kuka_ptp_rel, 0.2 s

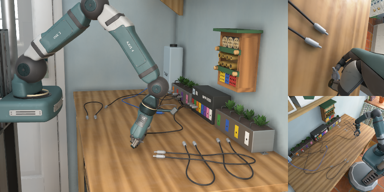R joints 16 42 104 57 103, 461 -86 21, -3 62 -78, -61 -63 -48, 1, tips 18 34 106, 18 58 107, 6 44 64. Torso joints 649. Base. Camera 371 -1303 479, 9 97 -22, 100 -8 2

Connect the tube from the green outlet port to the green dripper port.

PTP_REL {A1 0.49, A2 -3.78, A3 5.58, A4 -9.69, A5 -11.00}
GRIP(0.0)
SET_thumb({thumb_x 0.0, thumb_y 2.6, thumb_z -1.1})
SET_index({index_x 0.1, index_y -2.8, index_z -1.1})
SET_middle({middle_x 0.0, middle_y 1.0, middle_z -1.3})
